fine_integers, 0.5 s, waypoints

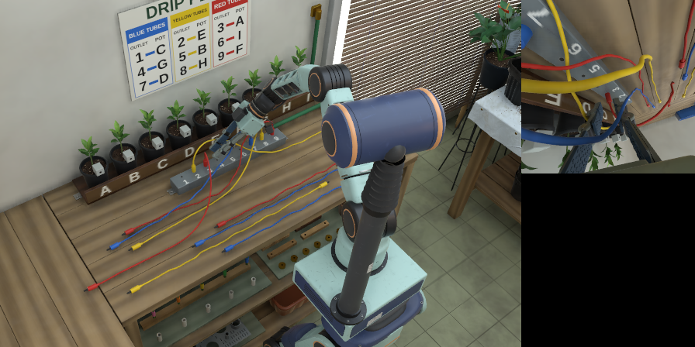R 645 53 97, 19 67 -72, -95 31 4, 25. Base. Camera -536 780 1486, 54 -41 -73, -58 -82 4
64520,5335,9664,-14343,20163,6259,2549,0,0,0

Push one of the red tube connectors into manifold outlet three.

62703,6420,16948,-11316,23659,5124,2549,-15,22,0
